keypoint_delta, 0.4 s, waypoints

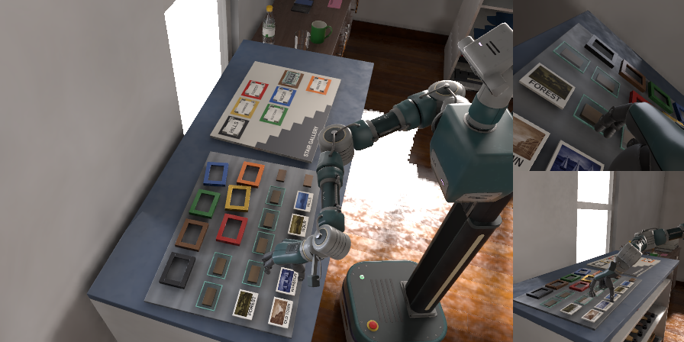R 91 1087 574, 1 100 1, -95 1 31, 76, tips 15 1 124, 24 92 125, 6 93 125, -10 40 66, -21 39 60. Base. Camera 1144, 1 75 66, 100 -1 0

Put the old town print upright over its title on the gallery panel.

R501500500499500499499499499t500500500i500500500m500500500r500500500l500500500 B540550540
